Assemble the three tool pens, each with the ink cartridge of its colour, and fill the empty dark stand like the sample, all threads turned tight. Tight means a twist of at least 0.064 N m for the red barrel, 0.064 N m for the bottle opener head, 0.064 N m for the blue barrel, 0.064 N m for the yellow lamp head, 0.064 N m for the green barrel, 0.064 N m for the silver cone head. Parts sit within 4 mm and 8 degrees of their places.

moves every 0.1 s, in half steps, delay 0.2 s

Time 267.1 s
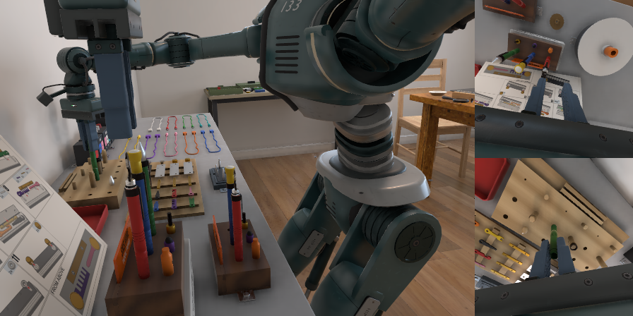C518 R405560468500600500419499559012e459503519 L472520332500600500515500401027e538484301

R501510498500618500500
R501510498499618502500
R500510500499618502500e501502502
R500510500500618500500
R500510500500618500500
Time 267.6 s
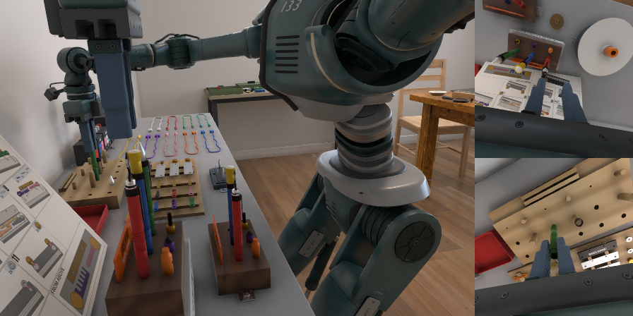C518 R405560468500600500525500597012e459504519 L472520332500600500515500401027e538484301

R501510498500620500500
R501510498499620502500
R501510498500618500500
R501510498500618500500
R501510498500618500500
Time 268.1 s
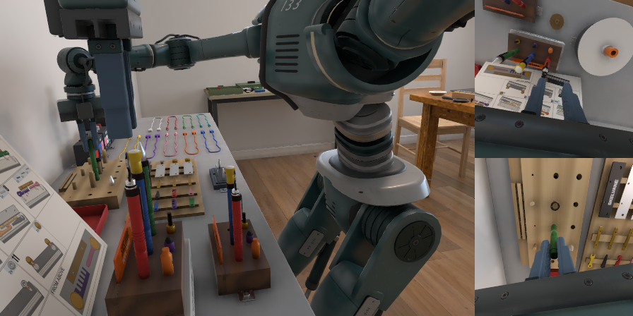C518 R405560468499600501594500534012e459505519 L472520332500600500515500401027e538483301

R500510500499610502500
R500510500499570502500
R500510500498526499500
hold
hold
